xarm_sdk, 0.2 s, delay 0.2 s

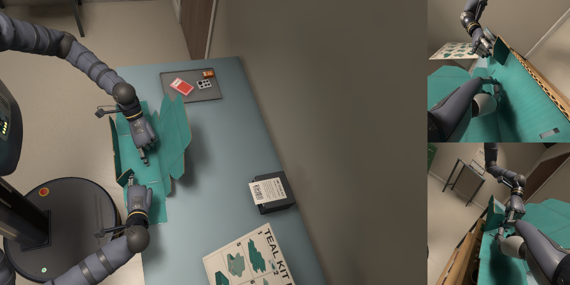R 396 -141 870, 6 40 -91, 14 90 41, 0, tips 33 78 95, 28 111 121, 5 40 64, -10 38 58, -22 38 55. L 459 28 873, 30 -3 -95, -5 100 -5, 0, tips 33 -78 95, 29 -110 121, 6 -40 64, -10 -38 59, -22 -38 55. Camera 429 -511 1873, 24 45 -86, 96 -25 14
right.set_servo_cartesian([395.8, -141.2, 869.8, 156.0, 0.0, 171.3])
right.set_gripper_position(0)
right.move_thumb(32.8, 77.8, 94.8)
right.move_index(27.7, 110.6, 121.3)
right.move_middle(5.3, 40.3, 63.9)
right.move_ring(-9.7, 37.6, 58.5)
right.move_little(-21.6, 37.5, 54.5)
left.set_servo_cartesian([459.3, 28.3, 872.7, -177.3, 17.4, -176.5])
left.set_gripper_position(0)
left.move_thumb(32.7, -77.6, 94.6)
left.move_index(28.9, -109.9, 121.3)
left.move_middle(5.7, -40.0, 63.5)
left.move_ring(-9.7, -37.5, 58.8)
left.move_little(-21.8, -37.9, 54.7)

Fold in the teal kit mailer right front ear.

right.set_servo_cartesian([390.3, -128.6, 866.9, 156.1, 0.0, 176.4])
right.move_thumb(33.4, 77.5, 95.4)
right.move_index(28.0, 111.8, 120.8)
right.move_middle(5.3, 40.3, 63.8)
right.move_ring(-10.2, 37.5, 59.2)
right.move_little(-21.5, 37.1, 55.0)
left.set_servo_cartesian([456.5, 30.3, 863.1, -179.8, 17.2, -177.4])
left.move_thumb(32.8, -77.5, 94.9)
left.move_index(32.9, -102.5, 123.4)
left.move_middle(5.7, -40.0, 63.4)
left.move_ring(-9.7, -37.6, 59.1)
left.move_little(-21.6, -37.9, 54.7)
